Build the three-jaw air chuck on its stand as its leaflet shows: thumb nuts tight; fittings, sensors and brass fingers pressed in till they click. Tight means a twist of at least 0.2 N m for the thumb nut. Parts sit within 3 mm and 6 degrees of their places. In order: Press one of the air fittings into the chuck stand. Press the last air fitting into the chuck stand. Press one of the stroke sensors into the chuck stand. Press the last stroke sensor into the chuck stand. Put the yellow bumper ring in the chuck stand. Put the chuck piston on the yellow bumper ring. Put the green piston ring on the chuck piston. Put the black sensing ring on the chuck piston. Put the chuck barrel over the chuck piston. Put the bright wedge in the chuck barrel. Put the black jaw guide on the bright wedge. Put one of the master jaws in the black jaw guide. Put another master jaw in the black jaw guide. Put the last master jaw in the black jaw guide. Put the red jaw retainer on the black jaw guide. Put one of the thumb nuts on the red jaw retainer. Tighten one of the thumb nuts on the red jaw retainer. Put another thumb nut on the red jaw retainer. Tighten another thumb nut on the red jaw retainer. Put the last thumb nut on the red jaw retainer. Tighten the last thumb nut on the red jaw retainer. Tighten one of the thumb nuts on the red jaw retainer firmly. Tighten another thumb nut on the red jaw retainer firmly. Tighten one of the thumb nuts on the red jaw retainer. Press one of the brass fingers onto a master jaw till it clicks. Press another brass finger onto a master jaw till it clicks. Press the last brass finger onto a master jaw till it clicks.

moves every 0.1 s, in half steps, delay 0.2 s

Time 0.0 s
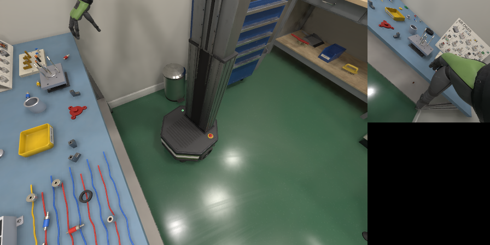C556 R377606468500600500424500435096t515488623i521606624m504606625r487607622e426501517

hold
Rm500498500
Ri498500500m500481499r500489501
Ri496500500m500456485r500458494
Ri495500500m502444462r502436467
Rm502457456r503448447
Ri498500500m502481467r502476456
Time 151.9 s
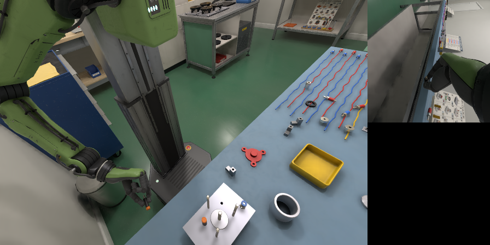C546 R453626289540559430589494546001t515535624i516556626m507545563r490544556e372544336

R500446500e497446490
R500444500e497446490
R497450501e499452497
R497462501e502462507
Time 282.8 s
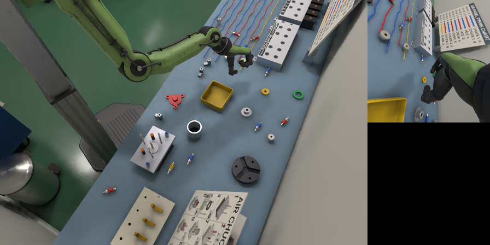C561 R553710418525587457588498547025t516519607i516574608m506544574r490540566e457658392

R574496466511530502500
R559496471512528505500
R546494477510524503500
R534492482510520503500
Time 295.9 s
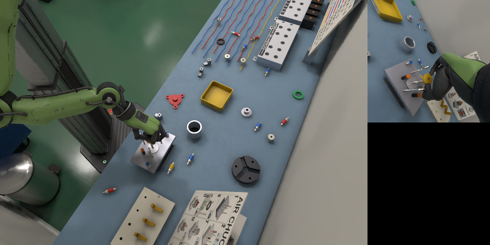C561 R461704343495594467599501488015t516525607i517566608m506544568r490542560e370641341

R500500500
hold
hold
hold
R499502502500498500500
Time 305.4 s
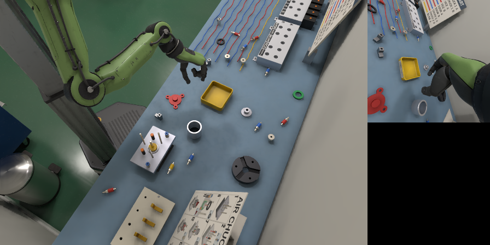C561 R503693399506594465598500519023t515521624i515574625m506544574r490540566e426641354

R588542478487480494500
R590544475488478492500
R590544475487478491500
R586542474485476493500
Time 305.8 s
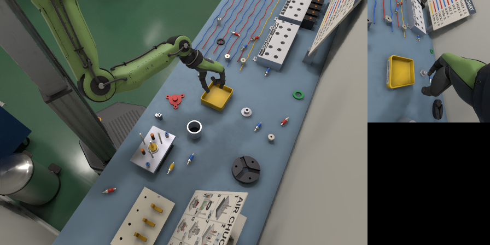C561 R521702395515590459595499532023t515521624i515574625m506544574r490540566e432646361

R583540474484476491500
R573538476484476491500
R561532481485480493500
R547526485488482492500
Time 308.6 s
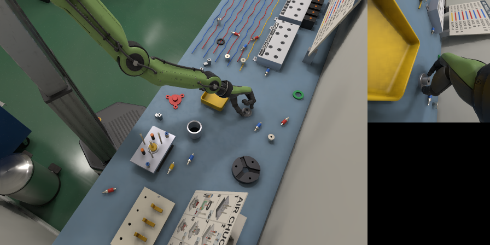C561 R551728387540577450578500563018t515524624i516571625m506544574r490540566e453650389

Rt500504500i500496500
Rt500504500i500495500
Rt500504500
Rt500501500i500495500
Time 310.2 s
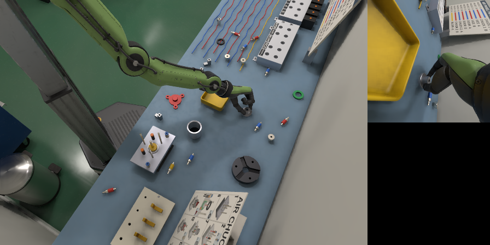C561 R552727387540577450578500563008t515531624i515563625m506544566r490541558e453650388

R471462457502518507500
R456468438502526510500
R444474431502530510500m500501499r500502499
R436476427502532510500
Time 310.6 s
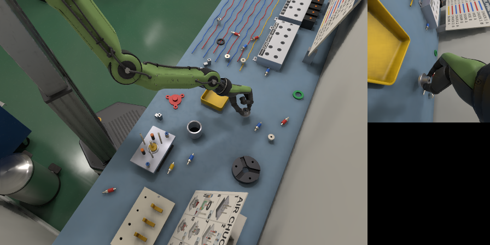C561 R546720379531579447585503553008t515531624i515564625m507544563r490542556e446649376

R434476430501534508500
R431472436499534507500
R429468442498534506500
R427464447496536505500
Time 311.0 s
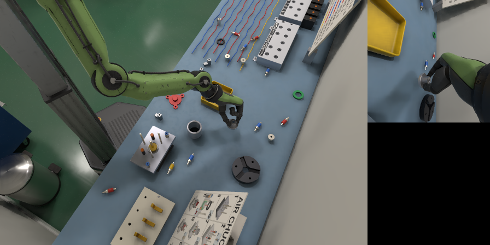C561 R531714364512581443595508531009t515531624i515564625m507545563r490543556e439643361

R421460454496536502500
R420456461494534498500
R420454468493534496500
R417450476491534495500
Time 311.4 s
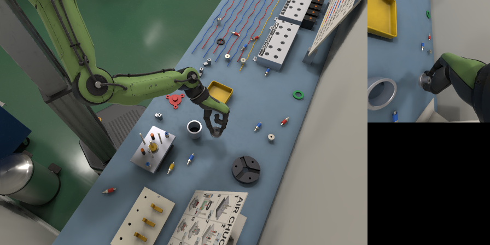C561 R516707354498580440599509510009t515531624i515564625m507545563r490543556e435635351

R415450482491532492500
R414448490491528489500
R413446494491526489500
R415444498489524488500
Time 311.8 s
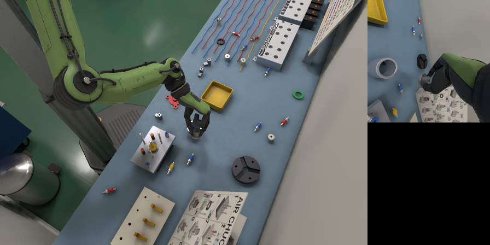C561 R498696349488577437599504486009t515531624i515564625m507545563r490543556e433621340

R415444501490522487500
R416444502490522484500
R419450499492524485500
R431478488492528491500
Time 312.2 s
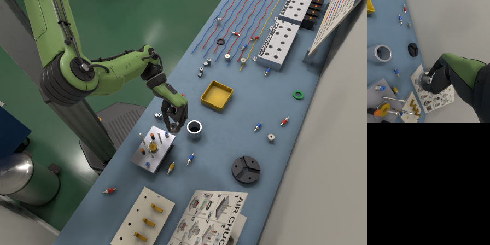C561 R480684349486574435595492471009t515531624i515564625m507545563r490543556e436606335

R447512476497530497500
R461542475500530503500
R473556482505528507500
R481560492508522509500
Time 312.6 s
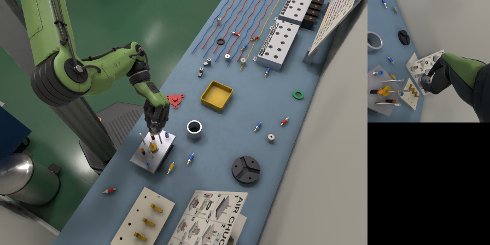C561 R466683345476573436586486451009t515531624i515564625m507545563r490543556e429608334

R484554500508516509500
R488544505506512508500
R489534506505508507500
R493518505
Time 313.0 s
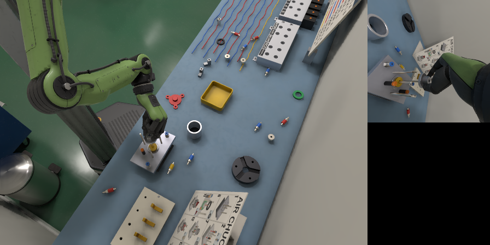C561 R462694344464574444579493440009t515531624i515564625m507545563r490543556e421619337

hold
R500500500500500500500
hold
hold
R500504503
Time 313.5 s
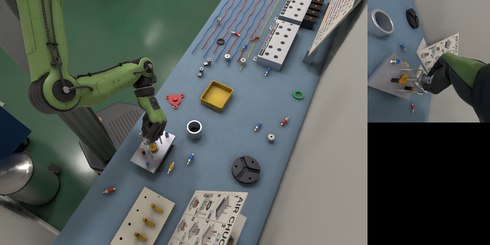C561 R461697345460574446578496437009t515531624i515564625m507545563r490543556e418623339

R500510500e500510500
R500510500e501510498
hold
hold
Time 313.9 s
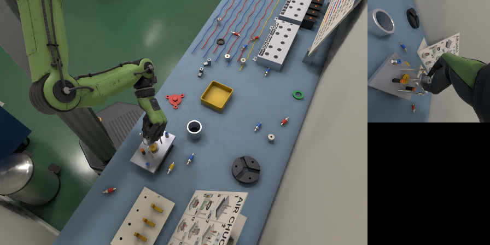C561 R461699345460574446578496437009t515531624i515564625m507545563r490543556e418625339

hold
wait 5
R499498502
R499488502e500488500
R500478500e500476500
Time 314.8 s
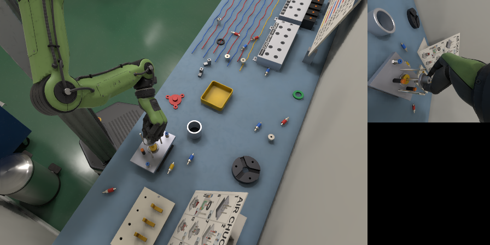C561 R461699345460574446578496437009t515531624i515564625m507545563r490543556e418625339

R500476500e500474500
hold
hold
hold
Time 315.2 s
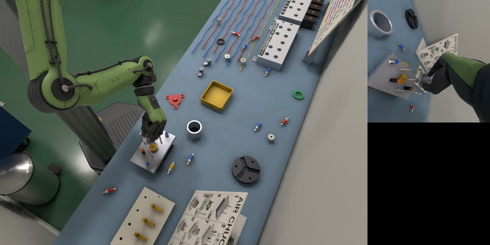C561 R461695345460574446578496437009t515531624i515564625m507545563r490543556e418621339

R500514500504500498500
R500528500508500499500
R498536499511500499500
R500540500513500498500
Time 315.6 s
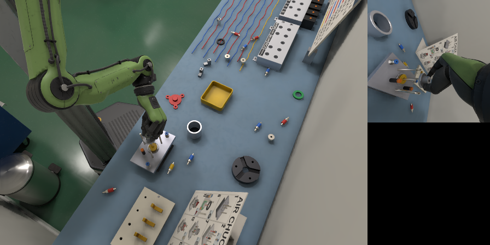C561 R461697345461576448578497437009t515531624i515564625m507545563r490543556e417622339

R500534500510500498500
R499524502508500499500
R499514502
hold
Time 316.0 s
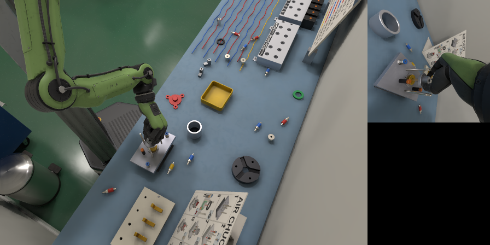C561 R461704345461579453578501437009t515531624i515564625m507545563r490543556e415624340

hold
hold
hold
R499500502
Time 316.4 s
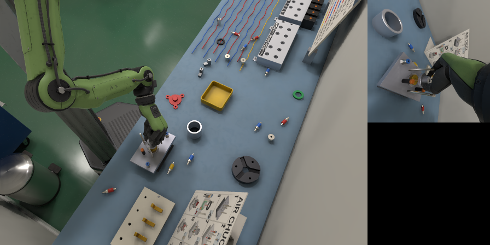C561 R461706345461580454578502437008t515531624i515564625m507545563r490543556e415624341

R499502502
R499504502
R499506502t500515495i503484495e500504500
R499506502e501506498
R499506502e501508498
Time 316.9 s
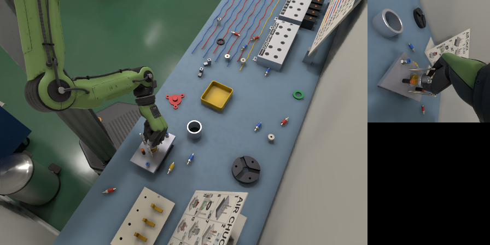C561 R460707345461580455578502437008t515531624i515564625m507545563r490543556e415625341

R499508502e500508500
R499510502e500510500
R499510502e500510500
R500510503e500510500
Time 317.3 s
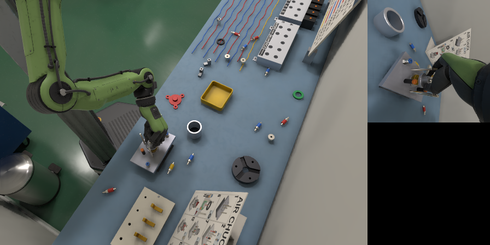C561 R460709345461580454578502437008t514532624i516564625m507545563r490543556e415627341

R500510503e500510500
R499510502e500508500
R499508502e500508500
R499508502e500508500
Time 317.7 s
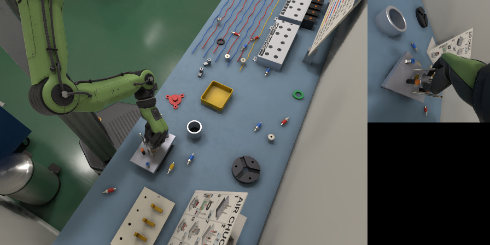C561 R461711345461580454578502437008t514532624i516564625m507545563r490543556e415628341

R499508502e500508500
R499506502e500506500
R499504502e500504500
R499504502t502514496e500504500
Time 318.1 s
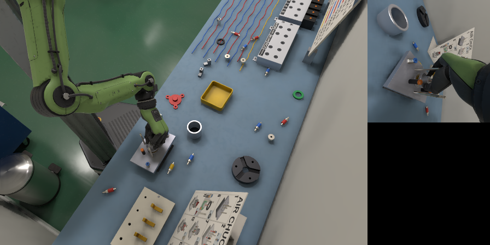C561 R461712345461580454578502437008t514532624i516564625m507545563r490543556e415630341

hold
hold
hold
R500500500
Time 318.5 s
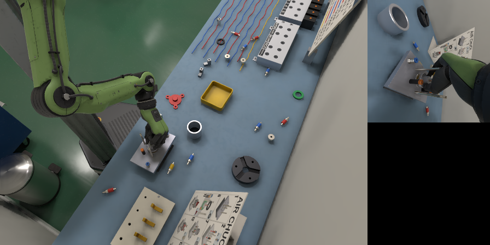C561 R460713345462580454578501437008t515531624i516564625m507545563r490543556e415631341

hold
hold
hold
Rt501511497i501488497
R499502502t500504499i500496499
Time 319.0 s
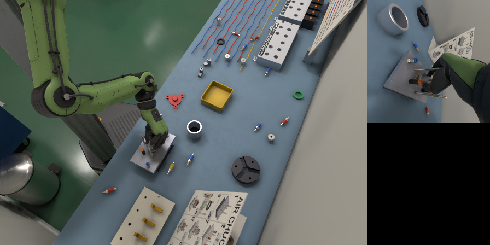C561 R461713345462580454578501437008t515531624i516564625m507545563r490543556e415631340

Rt500499500i500501500
Rt500498500i501502500
R500502500t500497500i501503500
Rt500496500i501504500
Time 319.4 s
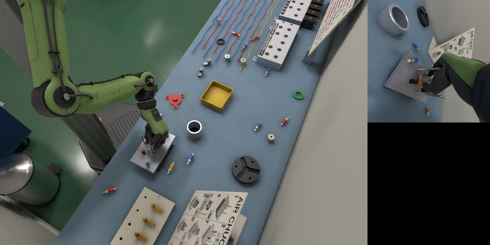C561 R460713345461580454578502437011t515530624i515566625m507545563r490543556e415631341

Rt500495500i500505500m500499505r500498504
Ri500506500m500499506r500497506
Rt500497500i499503500m500500506r500498507
Ri499500500m500500506r500499506
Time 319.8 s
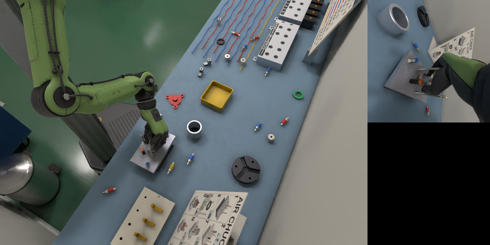C561 R460713345461580454578502437017t514525624i516570625m507544565r490542558e415631341

Rm500499505r500500504
Rm500499504r500500503
hold
hold
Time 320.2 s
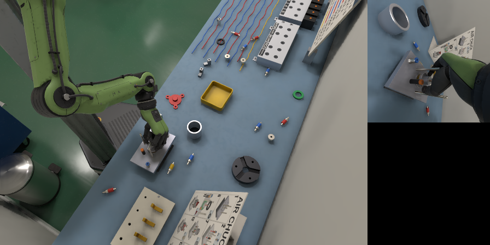C561 R460713345461580454578502437019t514523624i515571625m507543574r490541566e415631341

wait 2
R499494502
R500482500e500480500
R500468500e500466500
R500464500e500462500
R500474500e500472500
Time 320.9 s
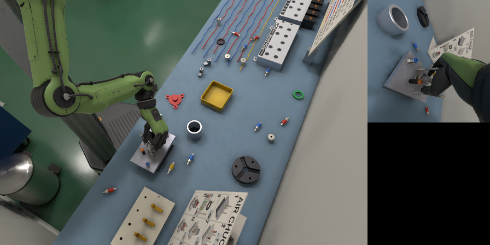C561 R460712345461580454578502437019t514524624i515571625m507543574r490541566e415630341

R500488500
hold
hold
hold
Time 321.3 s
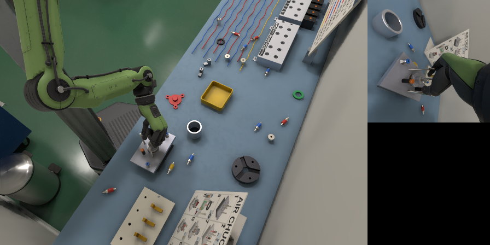C561 R460706345461580454578502437019t514524624i515571625m507543574r490541566e415624341

hold
Rt501497501i500502501
Rt500489502i499512502
Rt500476502i500523501
Rt500469500i500527499
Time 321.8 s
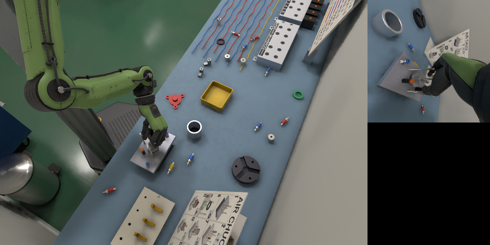C561 R460706345461580454578502437020t515523624i515573626m507543574r490541566e415624341

Rt501467498i501523497
Rt502468496
Rt504465494
Rt504461492
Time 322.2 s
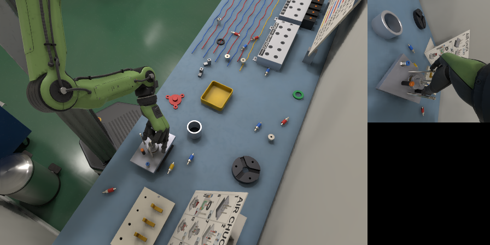C561 R462706345461580454578502438042t512517627i515604624m507543574r490541566e415624341

Rt505455489
Rt506451486
Rt507447483
Rt508444479
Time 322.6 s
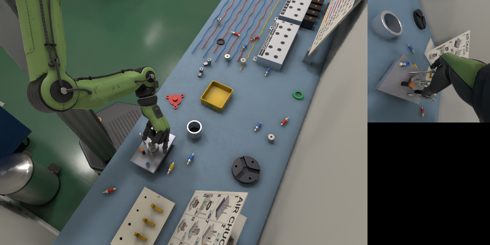C561 R463707344462580454578502438044t512515627i515604624m507543574r490541566e415624341

Rt510445478
Rt511446478
Rt512447478
Rt511449478
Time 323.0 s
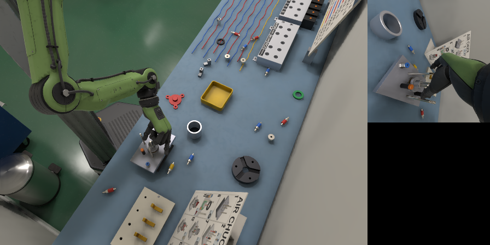C561 R464707344461580454579503438051t513508627i515604624m507543574r490541566e416624341

Rt510450478
Rt509452478
hold
hold
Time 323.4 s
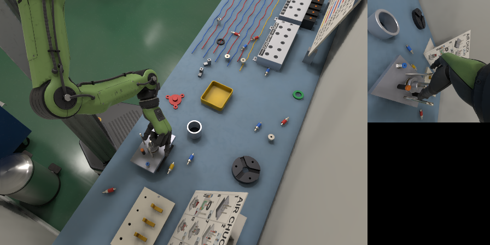C561 R464706342461580454578502438055t518504627i515604624m507543574r490541566e416623340

Rt493508504i500497501
Rt490530512i500488501
Rt490531512i500488501
Rt495523507i500489498
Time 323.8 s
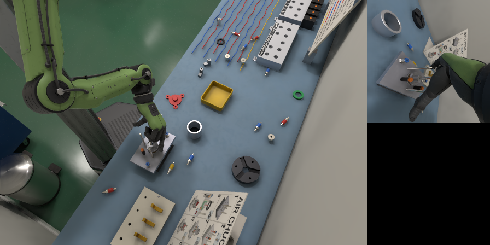C561 R459704346462580454578501437088t523470614i515602625m507543574r490541566e415623340

Rt498515502i500490489
Ri500488482
Rt500503499i501490484
Rt499491499i501490492
